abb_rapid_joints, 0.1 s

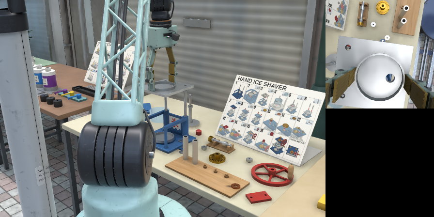R joints 54 30 99 0 51 -54, 481 -613 278, 0 0 -100, 1 100 0, 115. Torso joints 31. Base. Camera -507 412 686, 65 -68 -35, -73 -69 -3
MoveAbsJ [53.7,30.4,98.6,0.3,51.1,-53.6], vmax, fine, tool0;
g_MoveTo 115.2;
Set_torso [30.9];
Set_base [0.0,0.0,0.0];

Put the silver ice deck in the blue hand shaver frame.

MoveAbsJ [53.7,30.3,99.0,0.1,50.4,-53.4], vmax, fine, tool0;
g_MoveTo 105.6;
